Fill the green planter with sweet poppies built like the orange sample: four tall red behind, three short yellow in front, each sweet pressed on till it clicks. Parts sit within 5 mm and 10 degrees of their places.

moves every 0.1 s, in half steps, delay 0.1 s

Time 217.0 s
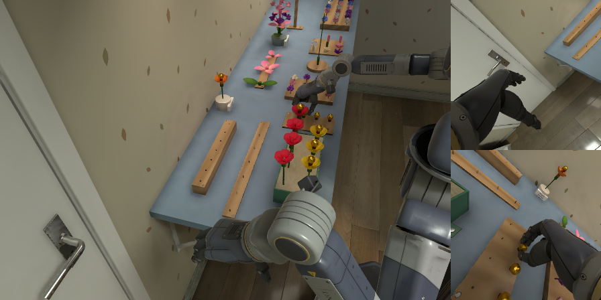C543 R567710523500600500405501532017t515530625i524562626m506562626r490540566l478539559e663646487 L497644331500600500583500445096t515512623i521394624m504394625r487393622l472396602e551657291

Rt500503499r500500499l501500499
Rr500500498
Rl500500498
hold
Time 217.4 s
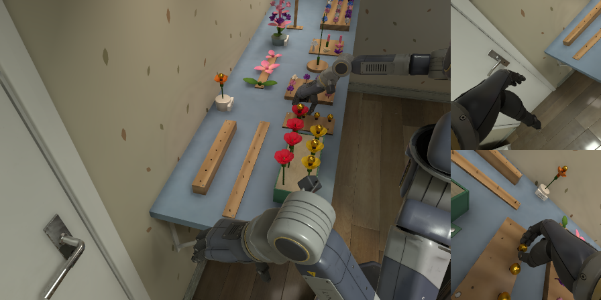C543 R567710523501600500405501532017t515529624i524562625m506562625r490540565l479539559e663646487 L497644331500600500583500445096t515512623i521394624m504394625r487393622l472396602e551657291

hold
R502482500
R502462498
R498438490e510472513
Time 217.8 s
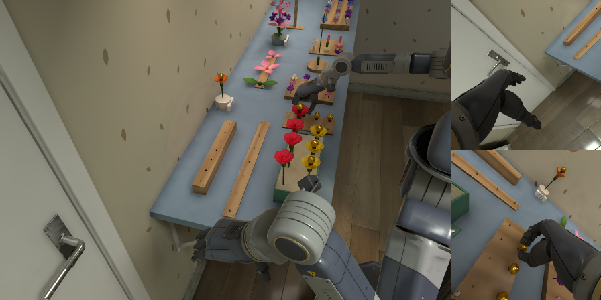C543 R567708523501600500405501532017t515530624i524562625m506563625r490540564l478539557e663645487 L497644331500600500583500445096t515512623i521394624m504394625r487393622l472396602e551657291

R493418479e511464517
R489410467e507462517
R487410457e504464516
R484412448e499464516
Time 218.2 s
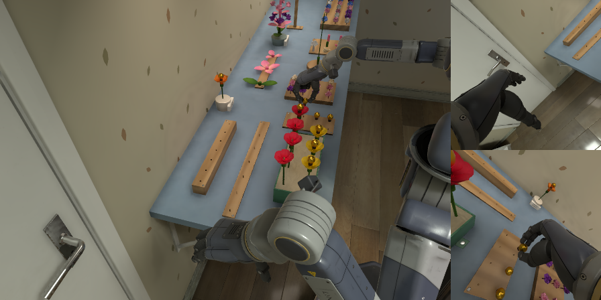C543 R565690517500600500405500532017t515530624i524562625m506563625r490540564l478539557e665638490 L497644331500600500583500445096t515512623i521394624m504394625r487393622l472396602e551657291

R481416442e493462519
R478420437
R477424433
R477430429
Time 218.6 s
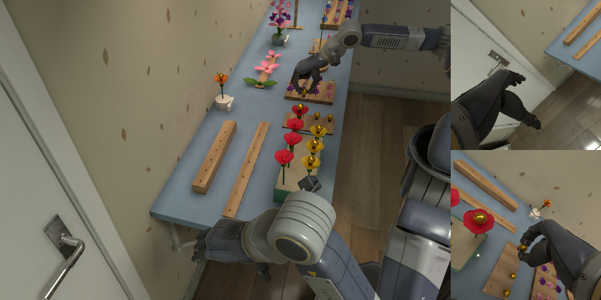C543 R561672504500600500405500532017t515530624i524562625m506563625r490540564l478539557e664630494 L497644331500600500583500445096t515512623i521394624m504394625r487393622l472396602e551657291

R474434425e461468522
R473442419e455464523
R470452414e445466523
R470466410e432474519
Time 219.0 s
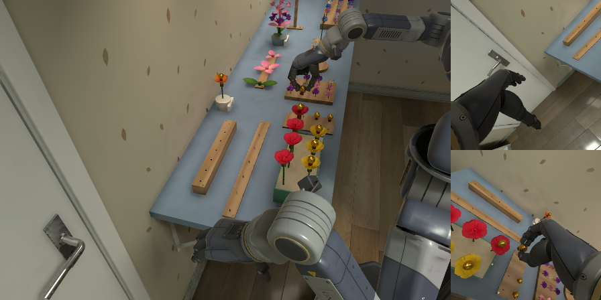C543 R555659487500600500405500532017t515530624i524562625m506563625r490540564l478539557e656623499 L497644331500600500583500445096t515512623i521394624m504394625r487393622l472396602e551657291

R469484408e425484514
R470508414500500502500e428498507
R474526425
R483530446
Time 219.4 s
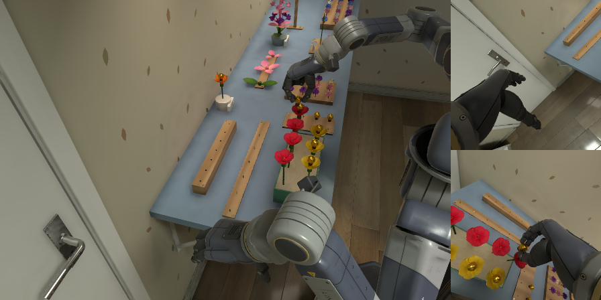C543 R548657468500600500405500532017t515530624i524562625m506563625r490540564l478539557e640619502 L497644331500600500583500445096t515512623i521394624m504394625r487393622l472396602e551657291

R493526469
R498514486
hold
hold
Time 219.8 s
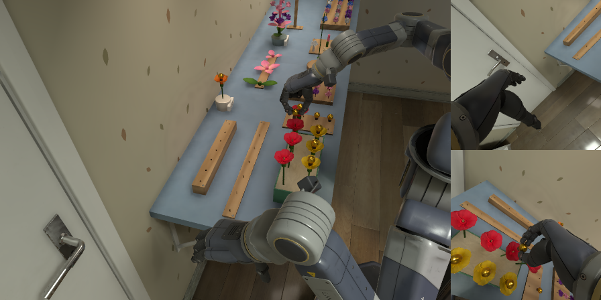C543 R545662462500600500405500532017t515530624i524562625m506563625r490540564l478539557e633622501 L497644331500600500583500445096t515512623i521394624m504394625r487393622l472396602e551657291

hold
hold
R504498501
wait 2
R502500500
hold
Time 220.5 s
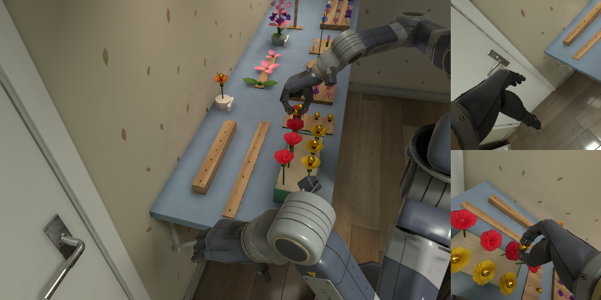C543 R546662462500600500405500532017t515530624i524562625m506563625r490540564l478539557e633622501 L497644331500600500583500445096t515512623i521394624m504394625r487393622l472396602e551657291

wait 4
R502508498501500496500
R503516495503500491500
R501520494504500489500
R501520494502500490500
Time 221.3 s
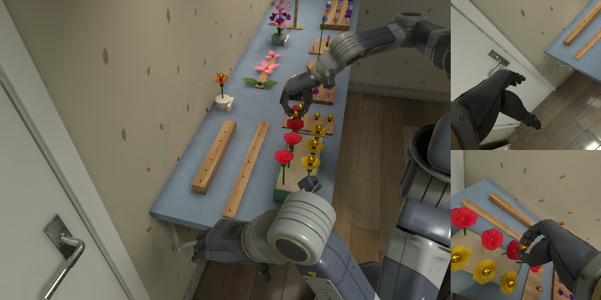C543 R546664461503600501405502532017t515530624i524562625m506563625r490540564l478539557e632622501 L497644331500600500583500445096t515512623i521394624m504394625r487393622l472396602e551657291

R501514496501500494500
R504508499
R504508499e498494500
R502508500e500498500
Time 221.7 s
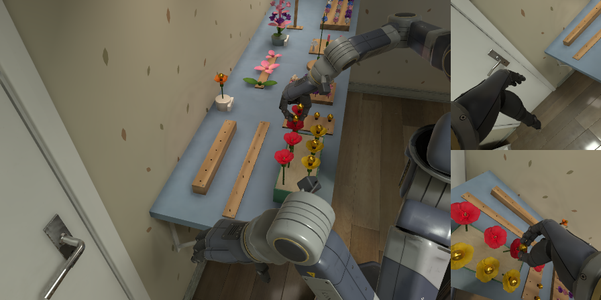C543 R546667461508600502406507532017t515530624i524562625m506563625r490540564l478539557e628622500 L497644331500600500583500445096t515512623i521394624m504394625r487393622l472396602e551657291

R502504500
hold
hold
hold
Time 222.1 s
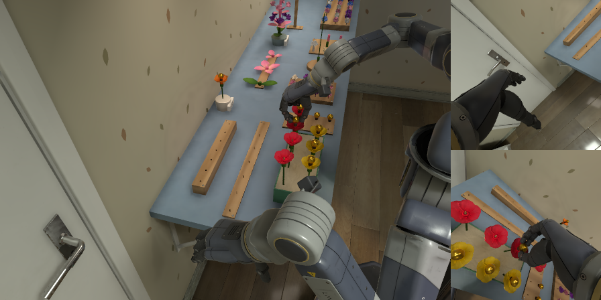C543 R546668461508600502406507532017t515530624i524562625m506563625r490540564l478539557e629622500 L497644331500600500583500445096t515512623i521394624m504394625r487393622l472396602e551657291

R502502500t501509498i499497500m500495499r500501499
R502504500t502518494i499493498m499491496r500501498l501501498
R502504500t503526490i498488496m499487494r500500497
Rt503526490i498488496m499487494r500500497l501501498
R502502500i498488496r500500497l500501498
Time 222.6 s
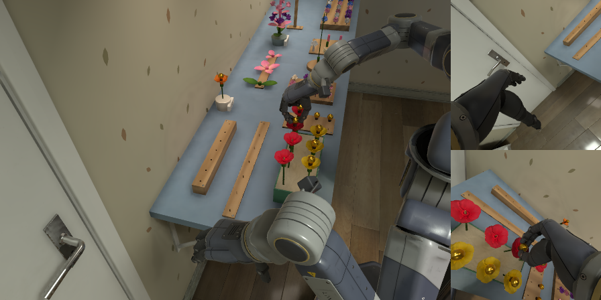C543 R546669461508600502406507532013t516532624i524561625m506561625r490541562l479540556e629623500 L497644331500600500583500445096t515512623i521394624m504394625r487393622l472396602e551657291

R502504500l500500498
R502510500t501525490r500501497l500500498
R502514502l500501498
R504514501
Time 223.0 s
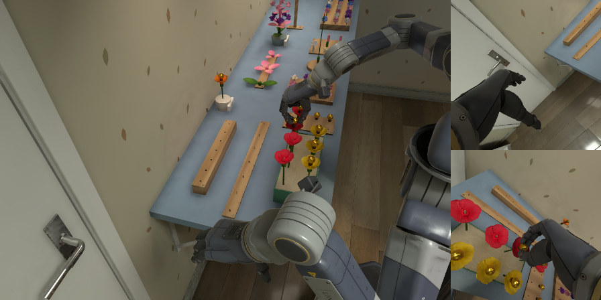C543 R546670461508600502406506532012t517533624i524560625m506560624r490541559l479540553e629623500 L497644331500600500583500445096t515512623i521394624m504394625r487393622l472396602e551657291

R504514501r500501498l500501498
R504508501
R504500501
R504500501
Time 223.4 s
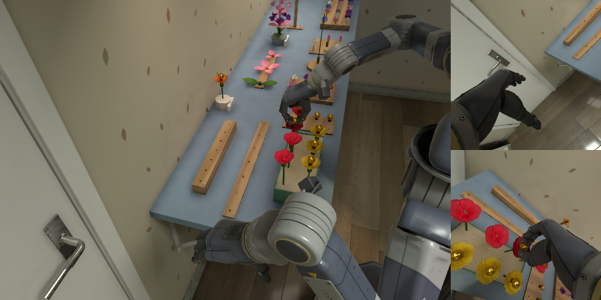C543 R546670461507600502406506532012t516533624i524560625m506561624r490542556l478542551e629624500 L497644330500600500583500445096t515512623i521394624m504394625r487393622l472396602e551657291

R504500499
R504500499
hold
R502500500502500500500t500521492i498490496m500489495r499501499
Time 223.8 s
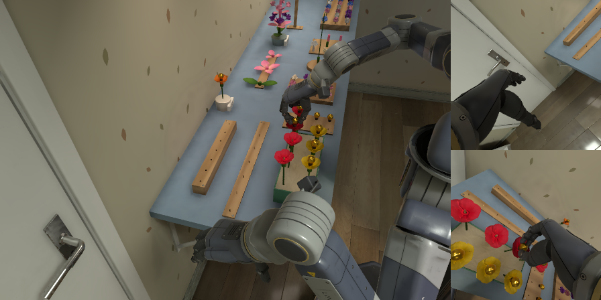C543 R546670461508600502406507532012t516533624i524561625m506561625r490542556l478542551e629623500 L497644331500600500583500445096t515512623i521394624m504394625r487393622l472396602e551657291

R502500502503500493500t499515495i498492498m500492497
R502498502504500489500t499512496i499494498m500493497
R502498500506500489500t498509498i499496499m500495498
R502498500506500489500t498507498i499497499
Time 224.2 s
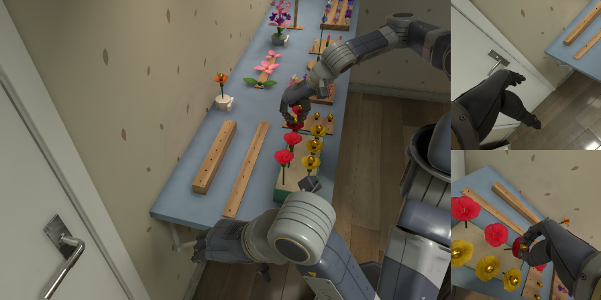C543 R546670461513599504406511533013t516532624i524561625m506561625r490543556l478542551e626622500 L497644331500600500583500445096t515512623i521394624m504394625r487393622l472396602e551657291

R502500500505500491500t499507498i499498499m500496498
Rt500506498i500499499r500500501
R504502501m500497499l500500501
Rt500504499i500499500m500498499
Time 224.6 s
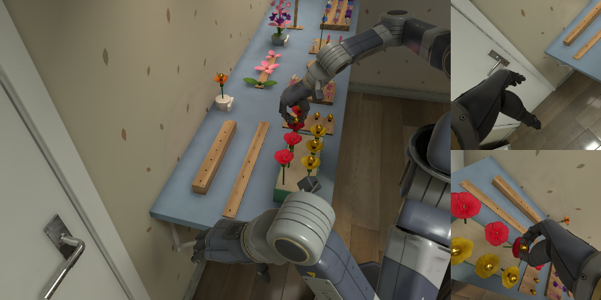C543 R546670461519598508407515533015t515531624i523560625m506561625r490543556l478542551e622620500 L497644331500600500583500445096t515512623i521394624m504394625r487393622l472396602e551657291

Rt500502500i500500501m500499500
Rt500499500i500501500m500501500r500500499l500500499
Rt500498500i500502500m500502500
hold
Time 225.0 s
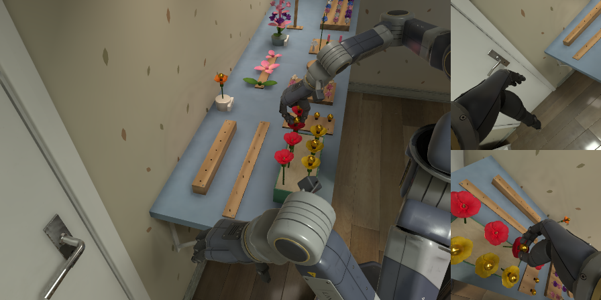C543 R547670461518598508407515533017t515529624i524561625m506562625r490543556l478542551e622620500 L497644331500600500583500445096t515512623i521394624m504394625r487393622l472396602e551657291

R502500500
hold
Rt500496500i500504500m500504500l501500501
R502496500t500497500i500505500r500498503l501499504
R502490500m500504500r500498506l501499503
R502476500r500499505l501498505e496482503
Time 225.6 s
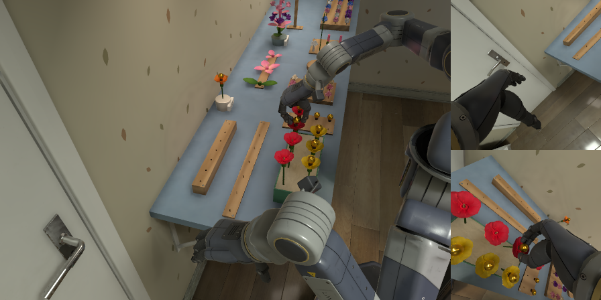C543 R546670461518598508407515533025t514526624i524565625m506566625r490542556l478541552e622620500 L497644331500600500583500445096t515512623i521394624m504394625r487393622l472396602e551657291

R504462501t501500500i500501500r500500503l500499502e499474504
R510452515498500502500r500500502l500500502
R521448533499500504500r500500502l500500502
R538462559499500504500r500500502
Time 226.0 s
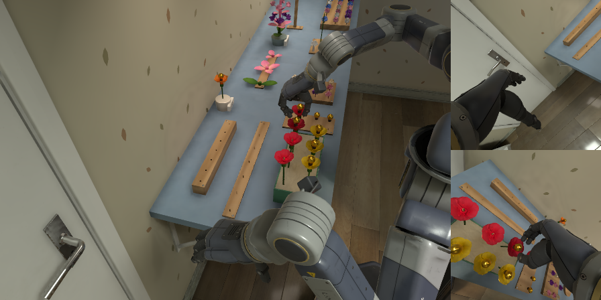C543 R547663463518598507407515533027t515525624i524568625m506568625r490541562l478540556e624616501 L497644331500600500583500445096t515512623i521394624m504394625r487393622l472396602e551657291

R549486579499500504500r500500502e598504505
R552508589497500507500r500500502l501500502e611520495
R554524589497500507500r500500502e611532485
R552536587497500507500e602536476
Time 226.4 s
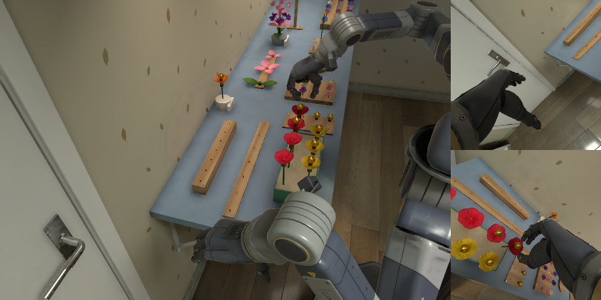C543 R556659478514599506406511533027t515525624i524568625m506568625r490541564l478540558e644617502 L497644331500600500583500445096t515512623i521394624m504394625r487393622l472396602e551657291

R549544583497500507500l500499501e590536470
R547552580499500506500
R546558576499500506500
R543564570499500506500
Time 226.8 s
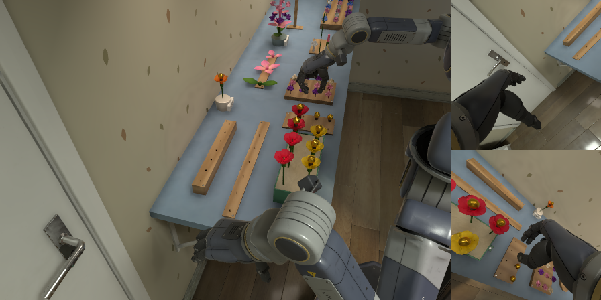C543 R567668497509600503406508533027t515525624i524568625m506568625r490541566l478539560e664625495 L497644331500600500583500445096t515512623i521394624m504394625r487393622l472396602e551657291

R541572567499500506500
R536580559497500507500e529538467
R532584552497500507500e520534471
R526586538499500504500e510538474
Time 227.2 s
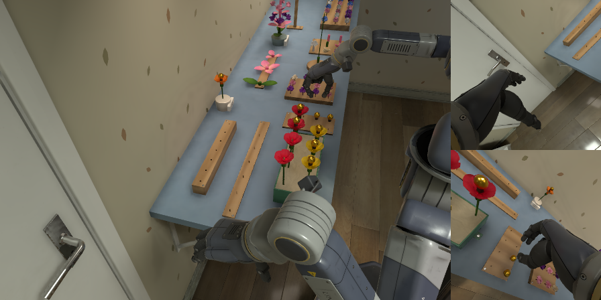C543 R575684512504600501405504532027t515525624i524568625m506568625r490541566l478539560e674635487 L497644331500600500583500445096t515512623i521394624m504394625r487393622l472396602e551657291

R518582526501500504500e501540478
R510564515501500504500e497532482
R505542505499500504500
R502520500
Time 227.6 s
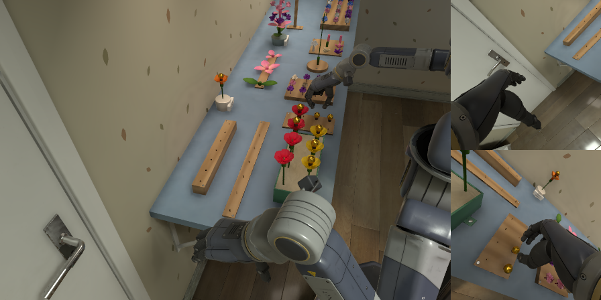C543 R579702519501600500405501532027t515525624i524568625m506568625r490541566l478539560e675643482 L497644331500600500583500445096t515512623i521394624m504394625r487393622l472396602e551657291

hold
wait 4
R500498498
hold
hold
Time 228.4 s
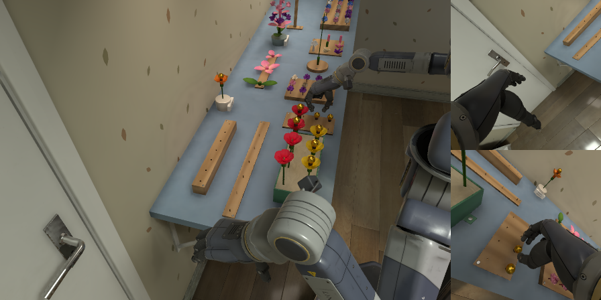C543 R579705519500600500405500532027t515525624i524568625m506568625r490541566l478539560e675644481 L497644331500600500583500445096t515512623i521394624m504394625r487393622l472396602e551657291

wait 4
R502512500
R502524500
R502526498
R504522497
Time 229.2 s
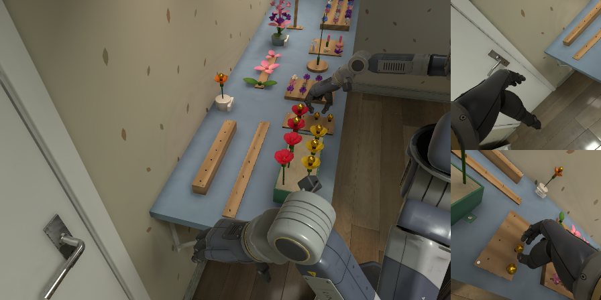C543 R579706519500600500405500532027t515525624i524568625m506568625r490541566l478539560e674645481 L497644331500600500583500445096t515512623i521394624m504394625r487393622l472396602e551657291

R504512499
hold
R500500498
Rt500504500i500497500m500496500
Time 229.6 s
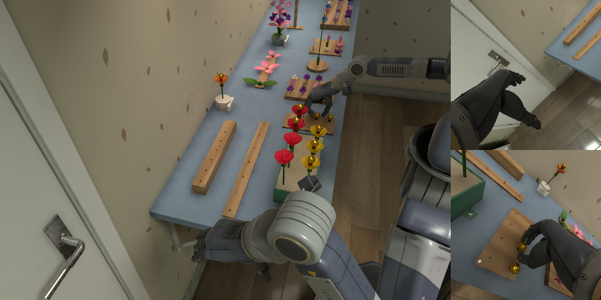C543 R579710519500600500405500532027t515525624i524568625m506568625r490541566l478539560e674647480 L497644331500600500583500445096t515512623i521394624m504394625r487393622l472396602e551657291

Rt500505500i500496500
R502498500m500496500
Rt500504500i500496500m500496500
Rt500504500i500496500m500496500
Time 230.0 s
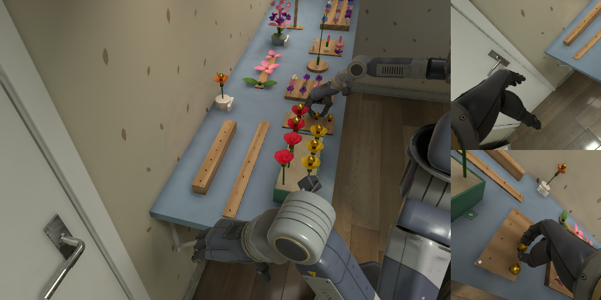C543 R579711519500600500405500532020t515530624i524564625m506564625r490541566l478539560e674647480 L497644331500600500583500445096t515512623i521394624m504394625r487393622l472396602e551657291

Rt500499500i500496500m500495500
Rt500502499i499500500m500500499
Rr500500499l501501499
Rt500504499m500501500l501501498
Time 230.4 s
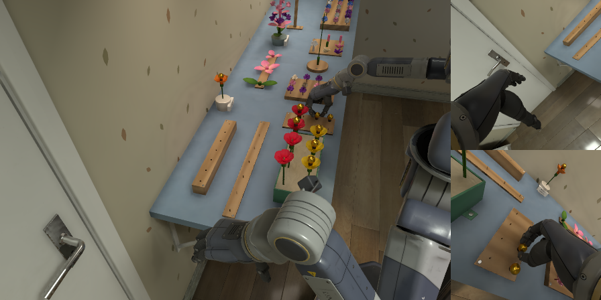C543 R579710519500600500405500532018t515529625i524562625m506562625r490541566l478539560e674647480 L497644331500600500583500445096t515512623i521394624m504394625r487393622l472396602e551657291

Rr500500498
Rt500502500m500499500
Rl500500499
hold
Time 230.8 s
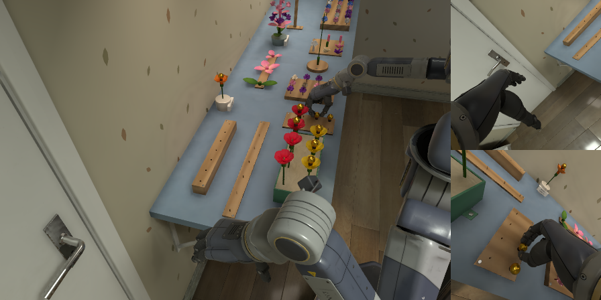C543 R579710519500600500405500532018t515531624i523564625m506564626r490541564l479540558e674647480 L497644331500600500583500445096t515512623i521394624m504394625r487393622l472396602e551657291

R502496498
R502480498
R499460496
R493438483e508472515
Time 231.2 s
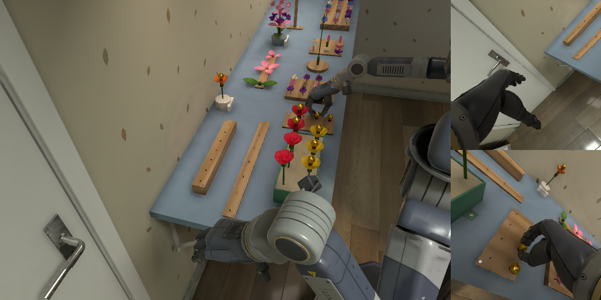C543 R579709519500600500405500532018t515530625i523564625m506563625r490540564l479540557e674646480 L497644331500600500583500445096t515512623i521394624m504394625r487393622l472396602e551657291

R485420470e509466519
R479412455e503468518
R473410445e495470521
R470414440e488470524
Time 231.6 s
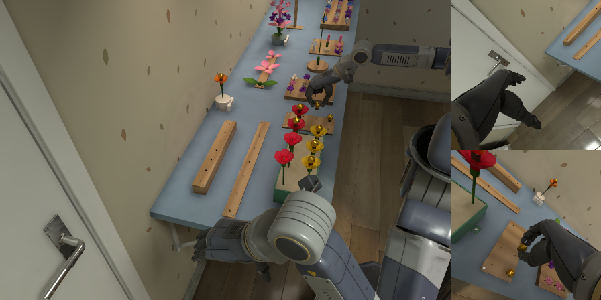C543 R576693512500600500405500532018t515530625i523564625m506563625r490540564l479540557e676640483 L497644331500600500583500445096t515512623i521394624m504394625r487393622l472396602e551657291

R468418436e478470528
R467422434e470470531
R465426431e461470534
R464428427e451468536
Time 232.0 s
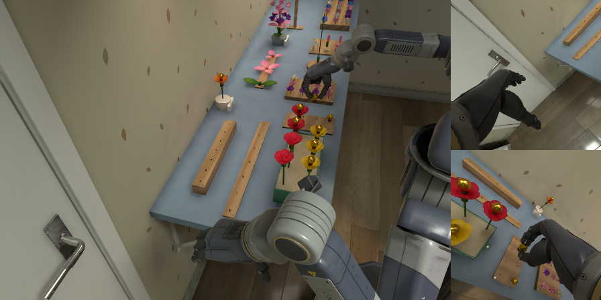C543 R569674499500600500405500532018t515530625i523564625m506563625r490540564l479540557e671633489 L497644331500600500583500445096t515512623i521394624m504394625r487393622l472396602e551657291

R462432425e439466538
R459440421e429464537
R458446415
R458454411
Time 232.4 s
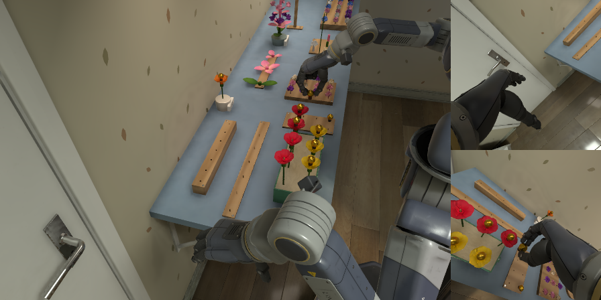C543 R560660482500600500405500532018t515530625i523564625m506563625r490540564l479540557e658626497 L497644331500600500583500445096t515512623i521394624m504394625r487393622l472396602e551657291

R456466410
R453484408e388472511
R453502408e387478499
R458524415
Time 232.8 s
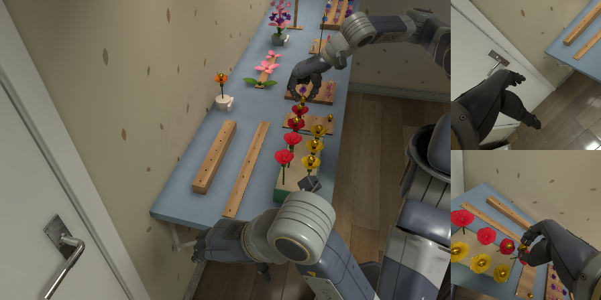C543 R550652462500600500405500532018t515530625i523564625m506563625r490540564l479540557e635619502 L497644331500600500583500445096t515512623i521394624m504394625r487393622l472396602e551657291

R465540429
R478542451
R489532471
R496516488
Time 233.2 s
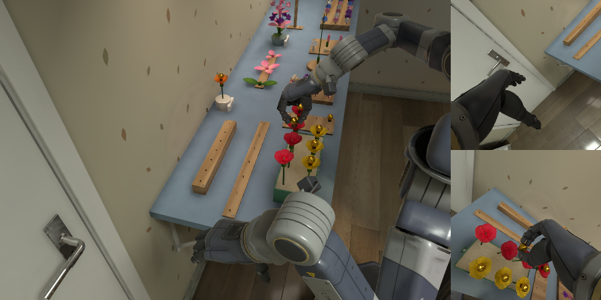C543 R542660447500600500405500532018t515530625i523564625m506563625r490540564l479540557e617621498 L497644331500600500583500445096t515512623i521394624m504394625r487393622l472396602e551657291

hold
hold
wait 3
R504500501
hold
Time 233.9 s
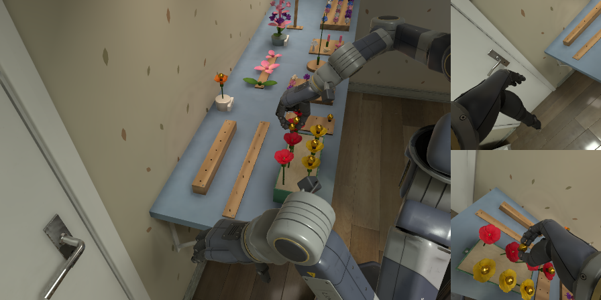C543 R541662445500600500405500532018t515530625i523564625m506563625r490540564l479540557e615622498 L497644331500600500583500445096t515512623i521394624m504394625r487393622l472396602e551657291

hold
hold
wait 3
R506508497500500502500
R507516495501500504500
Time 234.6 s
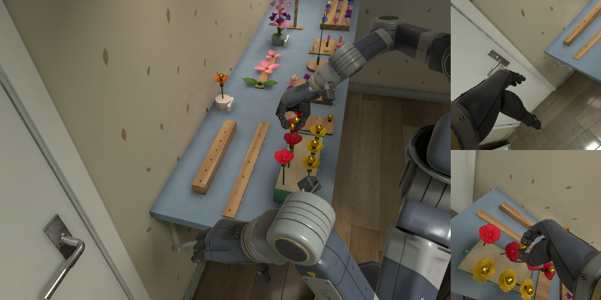C543 R541662445500600500405500532018t515530625i523564625m506563625r490540564l479540557e616623498 L497644331500600500583500445096t515512623i521394624m504394625r487393622l472396602e551657291

R505520495499500504500e508510499
R505520495499500504500e508508499
R505514495
R504508497
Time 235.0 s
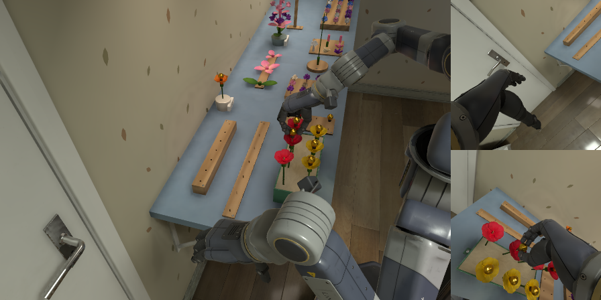C543 R542666444497600499405497533018t515530625i523564625m506563625r490540564l479540557e617625498 L497644331500600500583500445096t515512623i521394624m504394625r487393622l472396602e551657291

R502508500
R502508502
hold
R502500500
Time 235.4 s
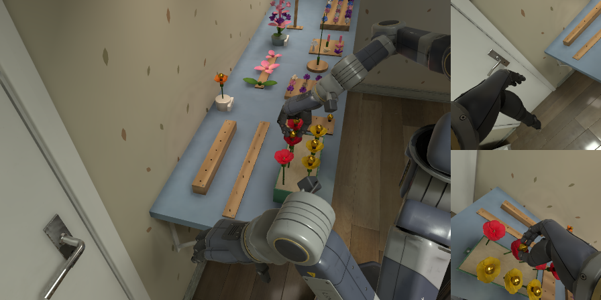C543 R542668444497600499405497532018t515530625i523564625m506563625r490540564l479540557e618626497 L497644331500600500583500445096t515512623i521394624m504394625r487393622l472396602e551657291

R502500500
hold
Rt499504499i500498499m500498499
R502502500t500512496i500494498m500494497r500500499l500500499
R500504498t501521493i499490497m500490496r500500497l500500498
R497502496t503526490i498488496m499488495
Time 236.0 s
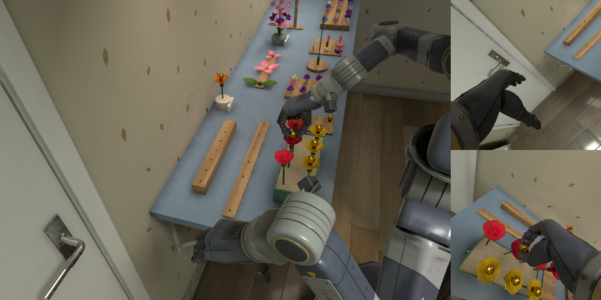C543 R542669444497600499405497532016t514531624i523563625m506563625r490540563l479540557e618627497 L497644331500600500583500445096t515512623i521394624m504394625r487393622l472396602e551657291

R495500497t503524491r500500497l501501498
R496502499t503524491i498488496m499487495r500500497l501501498
R500504500l501501498
R502508500m500488495r500501497l500500498
